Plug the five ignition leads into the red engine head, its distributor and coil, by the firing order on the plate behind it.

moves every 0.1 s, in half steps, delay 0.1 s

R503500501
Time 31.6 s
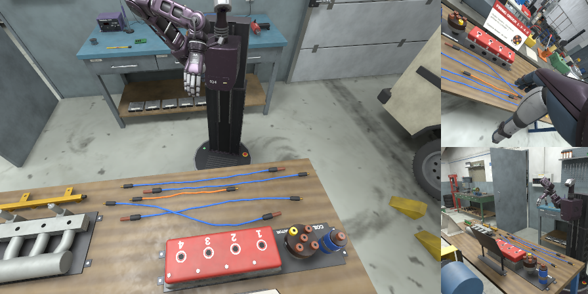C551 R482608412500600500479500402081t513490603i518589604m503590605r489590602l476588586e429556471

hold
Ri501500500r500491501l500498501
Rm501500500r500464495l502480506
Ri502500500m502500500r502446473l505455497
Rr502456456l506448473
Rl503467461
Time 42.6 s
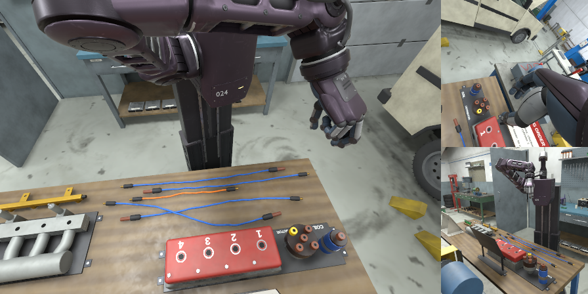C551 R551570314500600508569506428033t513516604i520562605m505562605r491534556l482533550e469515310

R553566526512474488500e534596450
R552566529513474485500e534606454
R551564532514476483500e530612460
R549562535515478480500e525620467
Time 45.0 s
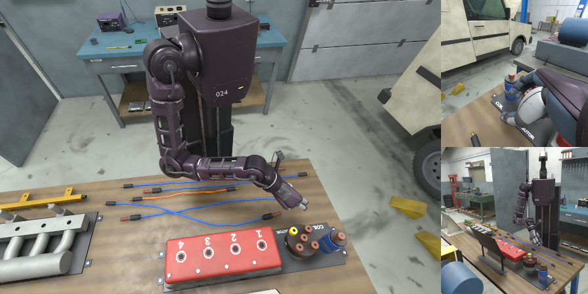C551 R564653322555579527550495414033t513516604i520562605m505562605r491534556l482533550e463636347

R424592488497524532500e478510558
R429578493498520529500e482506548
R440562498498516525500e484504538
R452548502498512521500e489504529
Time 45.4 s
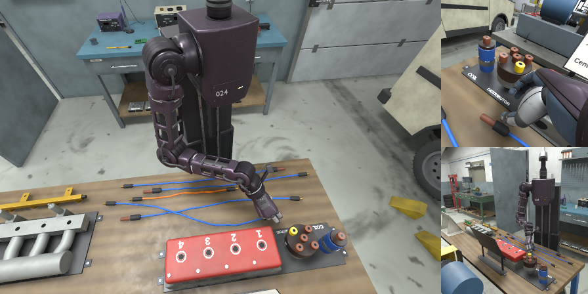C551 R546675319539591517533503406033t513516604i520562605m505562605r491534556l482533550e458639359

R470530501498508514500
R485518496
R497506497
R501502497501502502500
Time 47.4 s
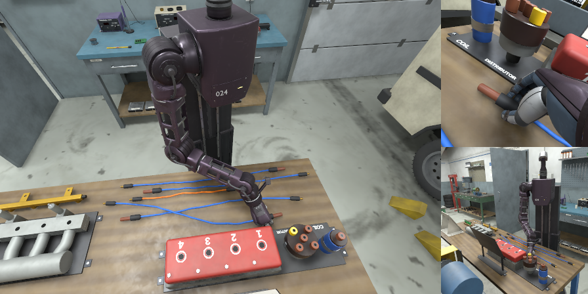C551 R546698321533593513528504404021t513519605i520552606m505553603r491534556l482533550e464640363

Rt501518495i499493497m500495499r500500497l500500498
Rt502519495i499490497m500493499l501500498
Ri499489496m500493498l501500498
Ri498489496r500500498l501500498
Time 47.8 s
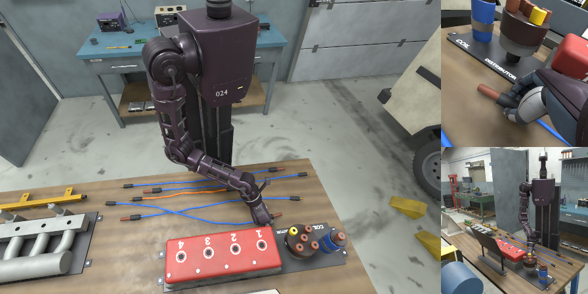C551 R546698321533593513528504404015t513524604i520552605m505551603r492534553l482533548e464640363

R500496504501500502500i498489496r500500498
R496470502498498501500m499494499r500500498l500500498
R493440499492494501500t502514496i498490497r500500498l500500498
R485416496482486504500t501511497i499493498m499497499r500500498
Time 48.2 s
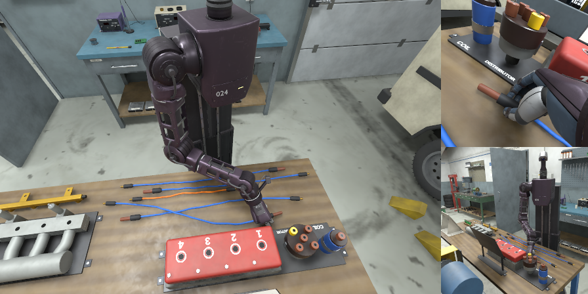C551 R546695321533594513529503404012t513525604i520550605m505550603r492533551l482533546e463640363

R480408496474480505500t501512497m500497499r500500498l500501498
R475416494468476508500t502514495i499492497m500496498r500501498e451492478
R475428494468478508500t502516495i498491497m500494498l500501498e454490475
R474438492467478510500t502517494m500494497
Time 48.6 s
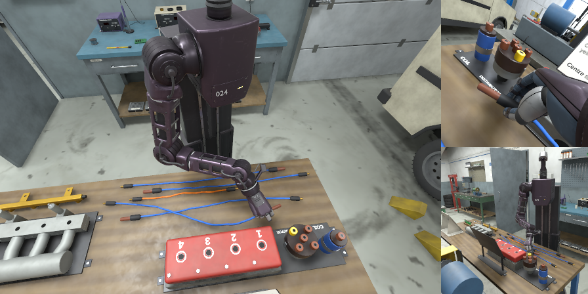C551 R542679320528596502540490409013t512524604i520550605m505550604r492533549l482534544e455639361

R475446494467480510500r500501499l500501499
R475452494467480510500
R475456494468482512500
R476460491468482512500
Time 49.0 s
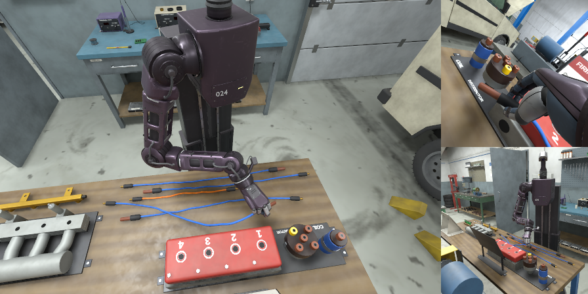C551 R535667317522596481555471422012t513525604i520550605m506549603r492535547l482535543e446636357

R476464491467484515500t502516495m499494497r500501499
R476470491468484517500
R476472491468486517500
R478476490468486517500
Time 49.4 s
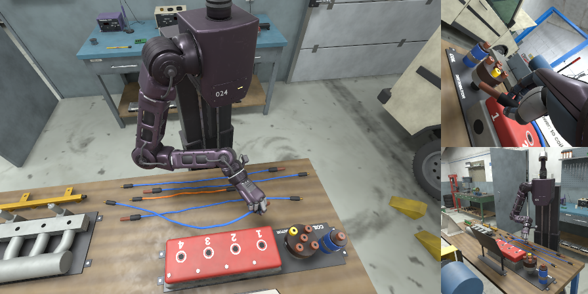C551 R529659314516591461567461437012t513525604i520550605m505549603r492536547l482535543e440634354

R479478487469486518500
R479482487470486520500
R479484487470488522500e479484477
R481486487471488524500
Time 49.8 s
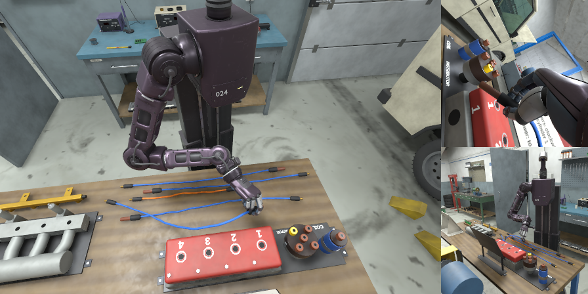C551 R524655311509582443578458453012t513525604i520550605m505549603r492536547l482535543e435631351

R482488484471488524500
R482492484472488526500
R482494484473490528500
R483496481473490528500
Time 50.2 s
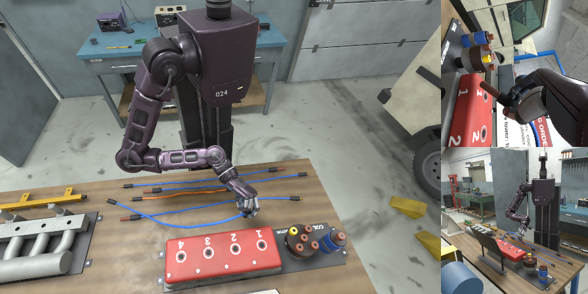C551 R520652307501569428588465468012t514525604i520550605m505549603r492536547l482535543e431628347

R485498481476490529500
R486502478476488530500t499511497i499492498m500497499
R487504475479488531500t499512496i499492497
R487506471479490531500t499511497
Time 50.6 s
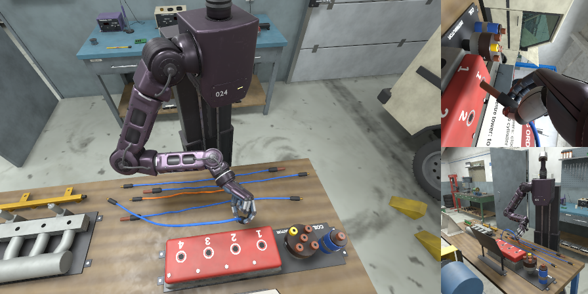C551 R516651303495555417596479480012t514525604i520550605m505549603r492536547l482535543e429625343

R489508466481490531500t499514496m500496498
R490512458484490527500t499516495i498491497m500495497
R489514452489492520500t500517494
R491512451496496511500e498480470
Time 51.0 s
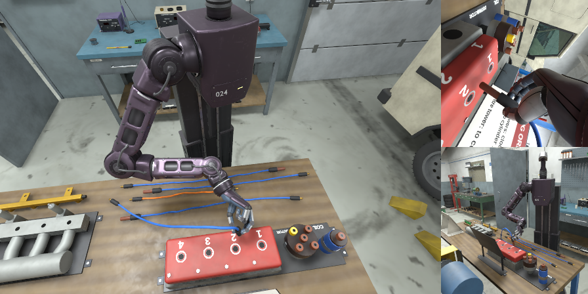C551 R513653295491543410599497489012t514525604i520550605m505548603r492536547l482535543e428622338

R495508459
R499504478
hold
hold
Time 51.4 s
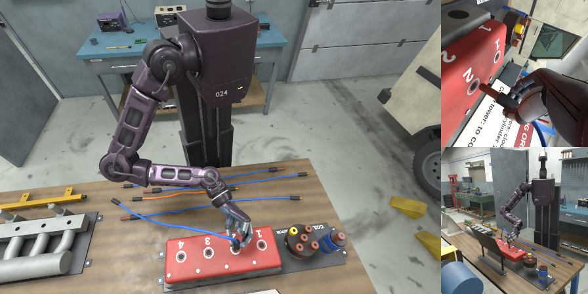C551 R512655287491542409599499490014t514524604i520551606m505549603r492536547l482535543e428619334

hold
R503500501
hold
hold
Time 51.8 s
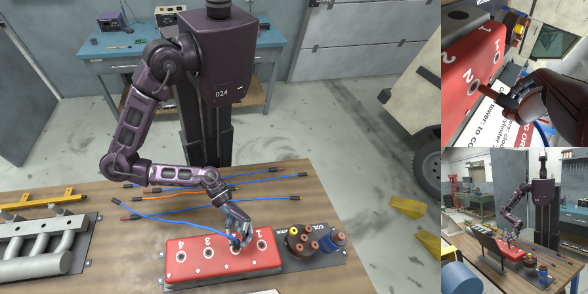C551 R512655288491542410599499490016t513523604i520552606m505550603r492536547l482535543e428619334

hold
hold
R502502504502500510500
R502504505506500517500
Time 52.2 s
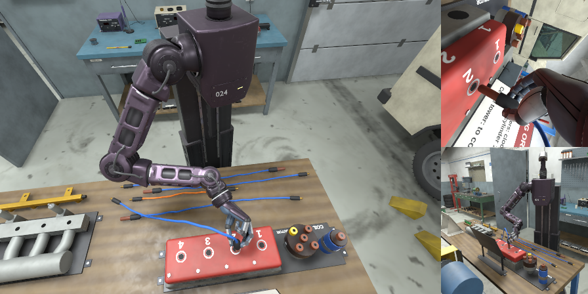C551 R512655288491542410599499490016t513522604i520552606m505550603r492536547l482535543e428619334

R504508505505500515500t499519494
R503510503504500509500
R501514502t499516495i499490496m500495498
R501514502t499518495i499489496m499494498
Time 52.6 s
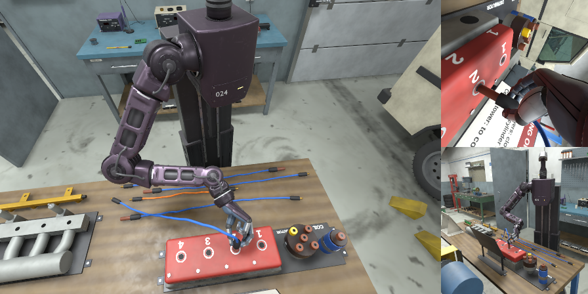C551 R512656288487544411599509490016t513522604i520552606m505550603r492536547l482535543e430620333

Rt500519494m499493497
hold
hold
R501500502501500502500
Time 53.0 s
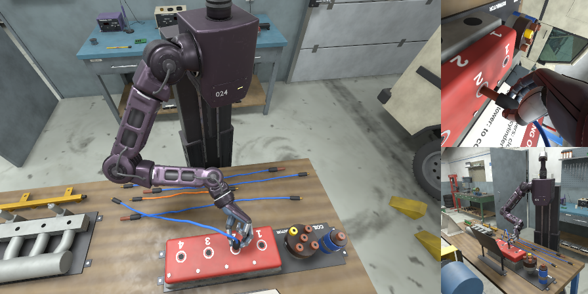C551 R512658288487544411599509490016t513522604i521551606m505550603r492536547l482535543e430620333

hold
hold
hold
hold
R502506499t502530487i496484493m500489494r500500501
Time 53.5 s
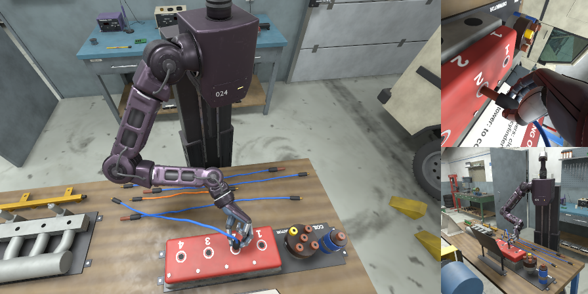C551 R512658288487544411599509490016t513522604i521551606m505550603r492536547l482535543e430620333

R502514499t504542477i495477489m500483490
R502522499t505542476
R500524500t505542476i497476488m499482490r499501500
R498526501502500499500m501482490
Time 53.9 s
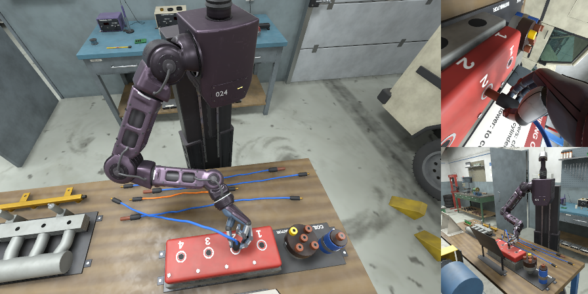C551 R512661288487544411599510490015t512523604i520551605m503549603r492536548l482535543e431621334

R496530500
R497530499
R497536499
R497536497
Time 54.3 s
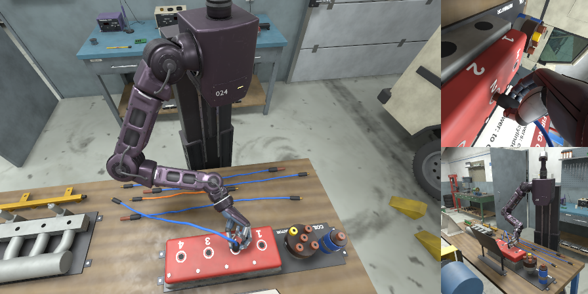C551 R512665288487544411599508490015t511523604i519551605m504550603r491536547l482535543e431622335

R495534498
Rt508543475m500483491r500500499
R495524498
hold
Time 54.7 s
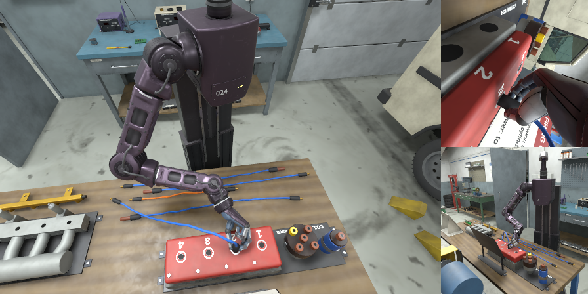C551 R512667288488543411599508490015t510523604i518551605m504550603r491536547l482535543e432623336

hold
hold
R497514497
R499506498
R502500499
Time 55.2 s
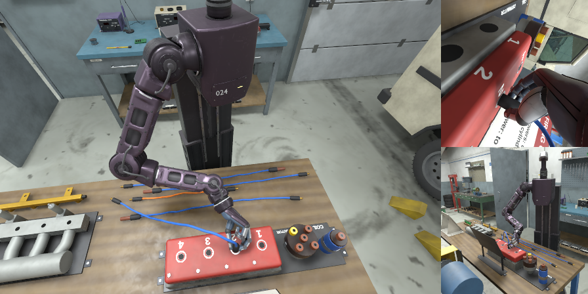C551 R512667288488543411599508490015t510523604i518551605m503550603r491536547l482535543e432623336

R504494500
hold
hold
Rt504537481i498480492m501487494
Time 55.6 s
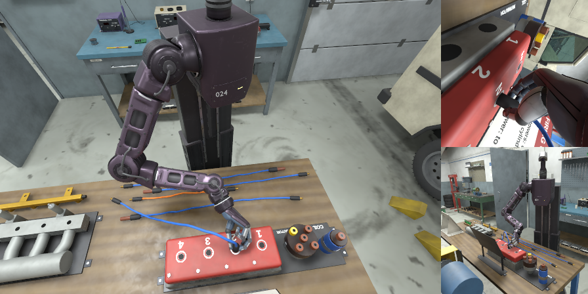C551 R512667288487545411599509490015t512523604i519551605m504549603r491536547l482535543e432623336

Rt503533485i498483493m501489495
Rt503535483i499481492m500488494
Rt504538481i501479491m499485493
Rt501521493i500489496m500492497
Rt501500500i501500500m500499500
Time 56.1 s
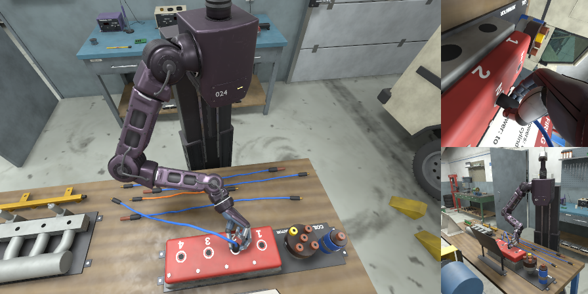C551 R512667288487545411599509490015t512523604i515551605m505550603r491536547l482535543e432623336

Rt499498500i499502500m499502500
Rt499497499i499504500m500504500
Rt499493499i499510500m500511500r500500501l500500501
Ri501510500m500510501r501497503l501498504
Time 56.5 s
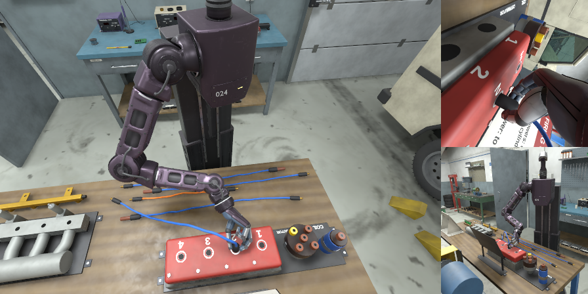C551 R512667288487545411599509490021t513519605i517553605m506552604r491536547l482535543e432623336

Rt500497500i501507500r500499504l500499503
Rt501501501i501502500r500498504l501498504
Ri502500500r500500505l500500503
Ri502500500
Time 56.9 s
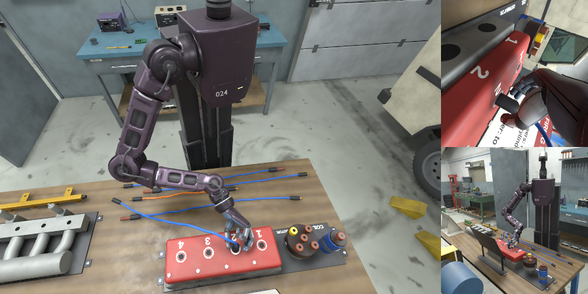C551 R512667288487545411599509490035t512515604i517562605m506561605r492534551l482534546e432623336

Rt500501500i502500500r500500503l500500501
Rl500500501
hold
R502500505t500502500i500499500l501499501
R497498528t500510498i500495499m499496499e494500507
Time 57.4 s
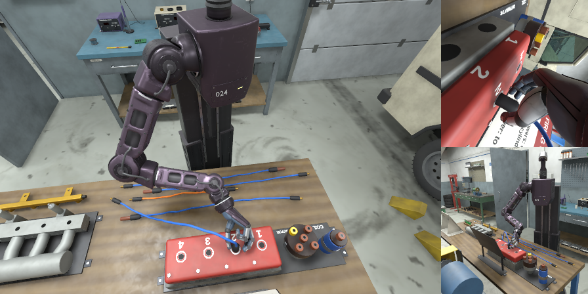C551 R512667288487545411599509490033t513516605i520562606m506562605r492534555l482533549e432623336

R491496552501500502500t500502500i500499500m500500501e483500516
R473494562507494510500t501513497i499493499m500494499r500500499l500500499e468486512
R456494559513488518500t500497501i500501501m500501501r500500501l500500501e454470501
R447494548518484525500i500501500l500500501e449456488
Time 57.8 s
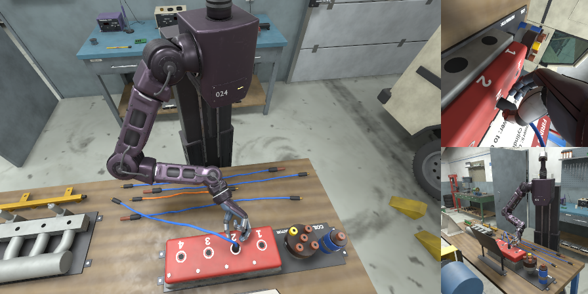C551 R511666295487545412599510491026t513522604i520559605m505560605r492534555l482533550e429622338

R443496539520484526500t499493501r500500501l500500501e452450480
R443496530521484528500m500501500
R441496529524484529500
R439496525524486529500
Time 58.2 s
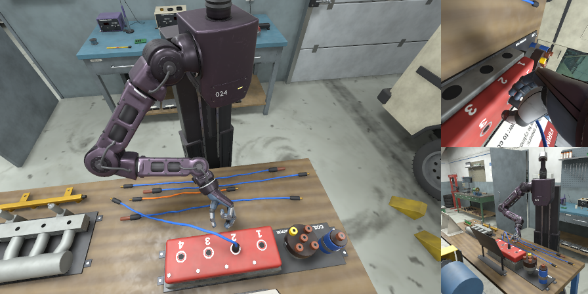C551 R498665305488555417595529506028t513519604i520560605m505560605r492534556l482533550e419612334

R436498524525486526500
R435498522525486526500
R433498521525486526500
R431500522527486525500
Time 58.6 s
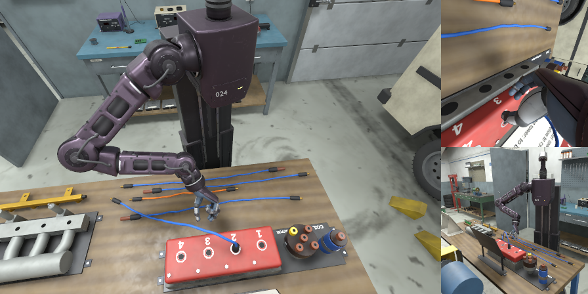C551 R485665310485566426587544522029t512519604i520560605m505560605r492534556l482533550e411600331

R430500520529488524500
R427502522529488524500
R424502521529488524500
R420504523530490524500
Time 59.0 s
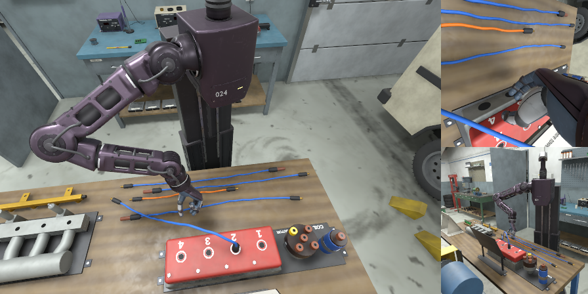C551 R472665315480575436577552537029t512519604i520560605m505560605r492534556l482533550e405587330

R420506523532490523500
R418508523533490520500
R417510524533490520500
R412510524534490518500
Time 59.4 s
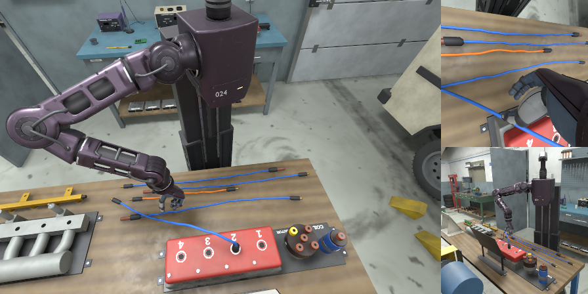C551 R455667319472583451565554554029t512519604i520560605m505560605r492534556l482533550e401577331

R411512527535490515500
R409514528534490513500
R407518528536490512500
R404522530537490510500
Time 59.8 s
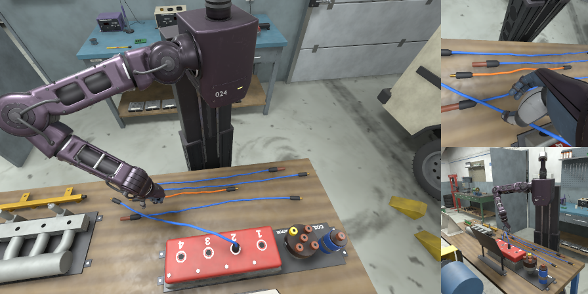C551 R433670326464589472553544572029t512519604i520560605m505560605r492534556l482533550e399570333

R403526533538490507500
R403532533538490503500
R407538533537488499500
R415542530533488496500
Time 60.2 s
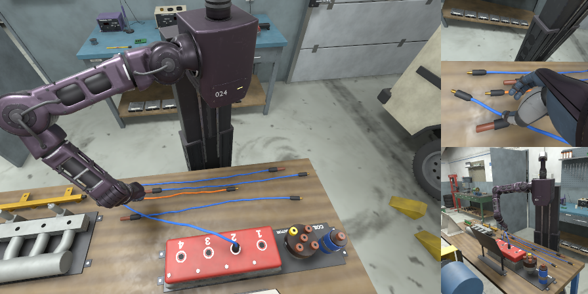C551 R416674332461592490547529584029t512519604i520560605m505560605r492534556l482533550e399571334

R430544525526490495500
R449544518
R468538512504498500500
R485522507
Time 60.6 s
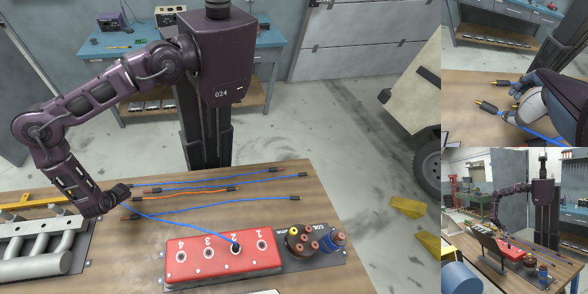C551 R399683338464593508541508591029t512519604i520560605m505560605r492534556l482533550e401580333

hold
hold
hold
hold
hold
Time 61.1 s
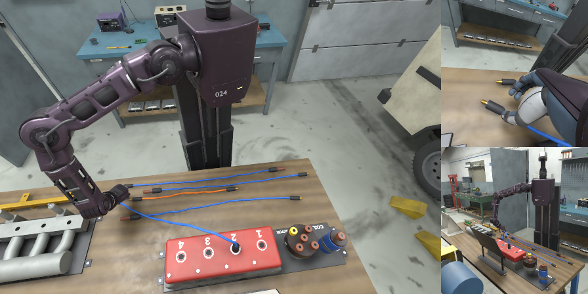C551 R396687339464593508541508591029t512519604i520560605m505560605r492534556l482533550e401583333

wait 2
R496516502
R491532504
R485544507
R485544507500498500500t500505500i500496500m500495500
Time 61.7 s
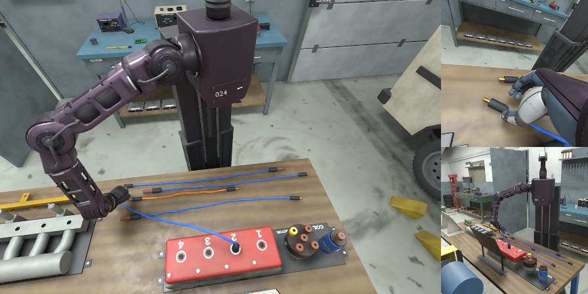C551 R394691340464593508541508591029t512519604i520560605m505560605r492534556l482533550e403586333

R487538506
R491528504t500505500i500495500m500495500
R496514502t500504500i500495500m500495500
Rt500503500i500495500
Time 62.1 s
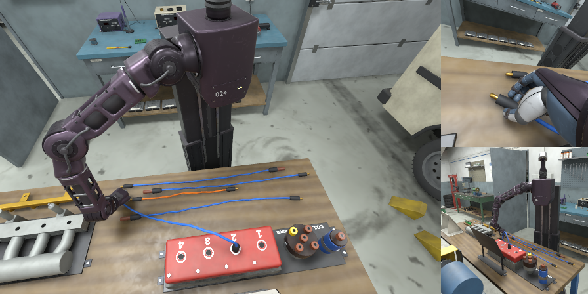C551 R392698341464593509540507591019t513523604i520555605m505554603r492534556l482533550e405594334

Rt500499500i500495500m500498502
Rt500498500i500495500m500503502
Rt500502500i500499500m500503502
Rt501510498i500498499m500500501r500500499l500500499
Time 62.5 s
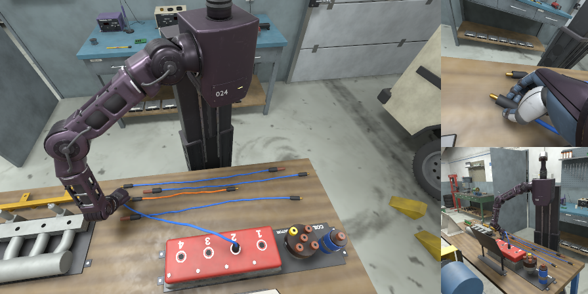C551 R392698341464593509540507591016t512522605i520550606m506551603r492534556l482533550e406594334

Rt502517495i499494497m499496499r500500497l501500498
Rt502520493i498490496m499493498
R501506497t502517494l501500498
Rr500500498l501500498
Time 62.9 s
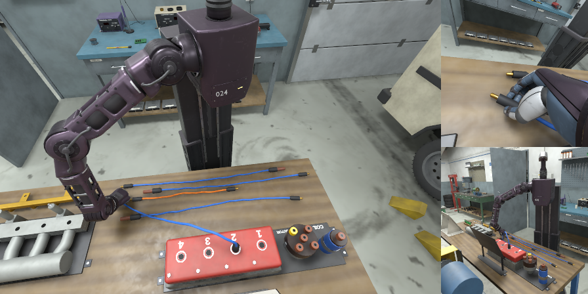C551 R391698341464593508540507591011t512527604i520550605m505551603r492534553l483533548e406595334

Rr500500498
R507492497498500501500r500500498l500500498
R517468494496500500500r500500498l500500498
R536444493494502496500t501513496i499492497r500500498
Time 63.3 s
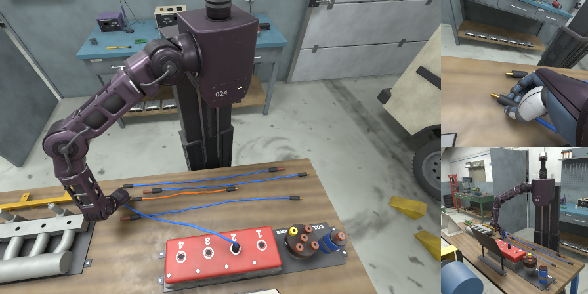C551 R392697340464593508540508591009t513528604i519550605m505550603r492533551l483533546e405594334

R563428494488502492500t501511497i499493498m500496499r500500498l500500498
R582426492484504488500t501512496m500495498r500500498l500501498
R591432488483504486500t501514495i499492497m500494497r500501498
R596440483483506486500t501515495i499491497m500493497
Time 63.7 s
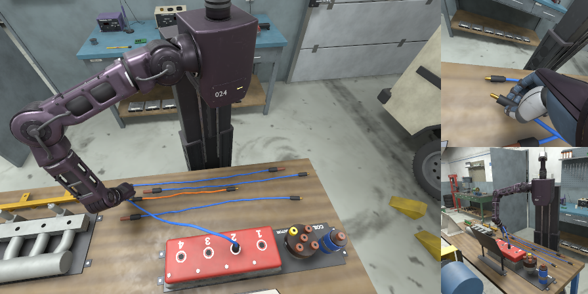C551 R402685339468595501542513590009t512528604i519549605m505550604r492533549l482533544e400579334

R598448480483506486500t501516495i499490497m500492497l500501499
R599452476482506484500i499491497r499501499
R598456474481506482500
R600456473481506482500
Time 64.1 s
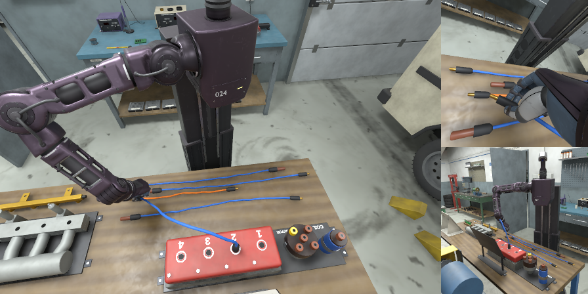C551 R422674334478597490547520586009t512528604i520548605m505549604r492534548l482534543e398569334

R600460468481508482500
R601464466481508482500t501514495i499493497m499494497r500501499l500501500
R600466464481508482500t501512496i499494498m499495498
R597468463481510482500t501511497i499495498
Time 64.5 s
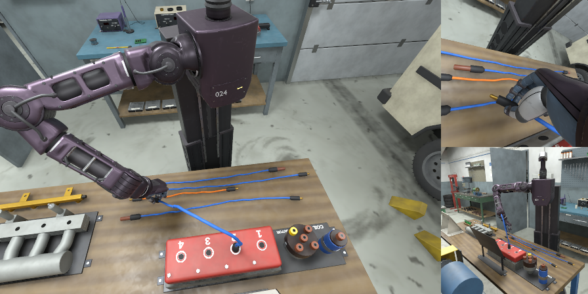C551 R443666328489597477554525580009t512528604i520548605m505549604r491535547l482535543e398567334

R598470460480510480500r500501500
R598472458479512479500
R599474456479512479500
R594476456479512479500e521532478
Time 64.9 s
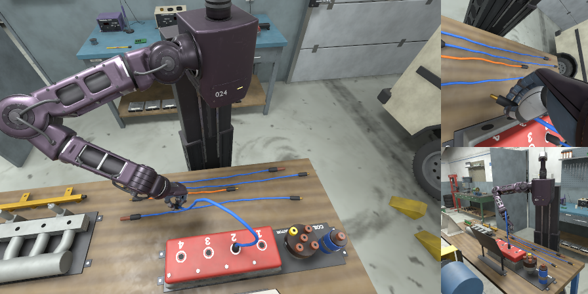C551 R465659318501593463564528571009t513527604i520549605m505549604r491536547l482535543e400572331

R591478455479514479500
R577482461483512481500t500512496
R552490474488510488500t500513496i499494498m500495497
R528494485492506493500t500512496
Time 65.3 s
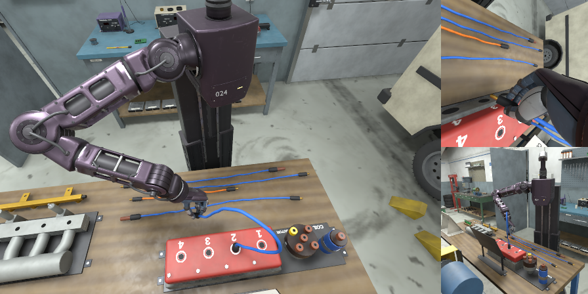C551 R482655309509587451574527562009t512527604i520549605m505549604r491536547l482535543e405579327

hold
Rm500495498
hold
hold
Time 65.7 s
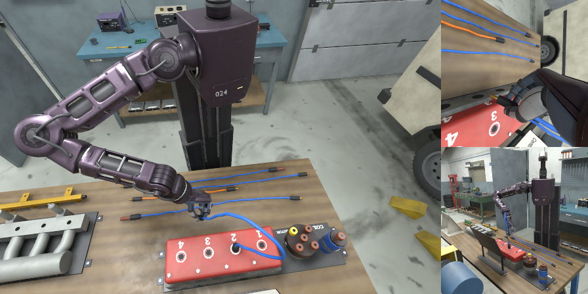C551 R484654307510585449576527560009t512527604i520549605m505550603r491536547l482535543e406581326

hold
hold
hold
R501502502
